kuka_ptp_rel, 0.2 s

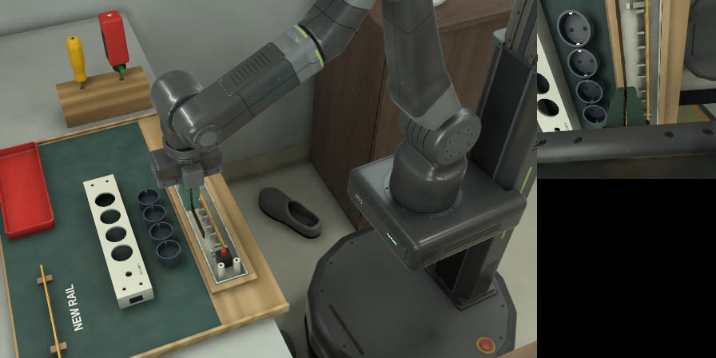R joints -2 32 81 0 66 97, 564 -45 82, 1 0 -100, -100 8 -1, 2. Torso joints 302. Camera 789 701 910, -32 -63 -71, -89 45 0

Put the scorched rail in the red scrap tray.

PTP_REL {A1 2.69, A2 4.11, A3 -7.51, A4 -0.02, A5 1.64, A6 -2.73}
GRIP(0.0)
